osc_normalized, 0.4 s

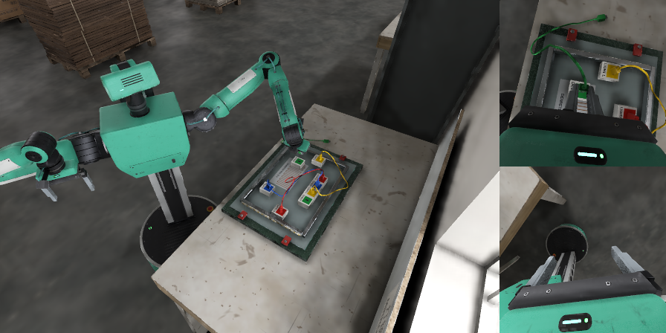R 334 -276 299, 0 0 -100, 0 -100 0, 110. L 270 656 100, -28 41 -86, 82 57 0, 17. Base. Camera 1141 92 1053, -66 23 -72, 36 93 -3

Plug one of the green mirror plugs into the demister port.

[-0.002, 0.002, 0.001, 0.000, 0.000, 0.000, -1.00, 0.011, -0.019, -0.139, 0.090, 0.065, -0.034, 1.00, 0.000, 0.000, 0.000]
